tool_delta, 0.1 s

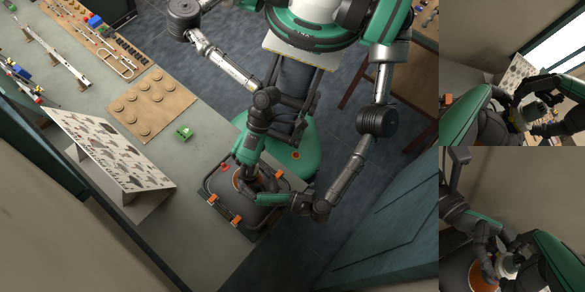R 84 889 376, -1 100 1, -41 0 -91, 42, tips 15 18 124, 25 74 125, 7 75 125, -10 41 58, -22 41 53. L 87 917 371, -46 9 89, 87 -18 46, 44, tips 15 -18 124, 23 -77 126, 7 -78 125, -10 -43 56, -22 -42 50. Base. Camera 1152, 0 90 44, 100 0 0

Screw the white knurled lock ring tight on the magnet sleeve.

R500501501500500555485t502518496i498490498m500489497r499501499l500501498 L500500500500500499485t503483497i499510498m499512497r500501500l501501500 B500500500
